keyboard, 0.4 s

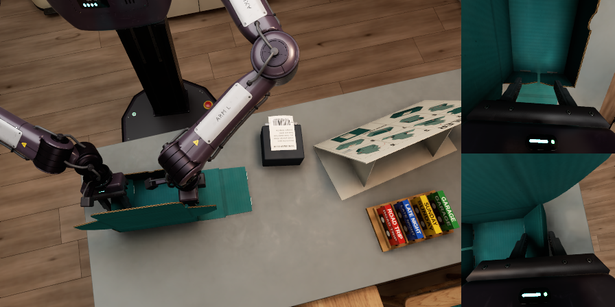R -320 1018 182, 18 88 -43, -98 13 -14, 42. L -110 989 227, 0 100 -1, -11 1 99, 67. Base. Camera 1075, 0 95 32, 100 0 0

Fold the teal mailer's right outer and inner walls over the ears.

R> a2 f12 w2 k7 e1 j5 x23 L> x1
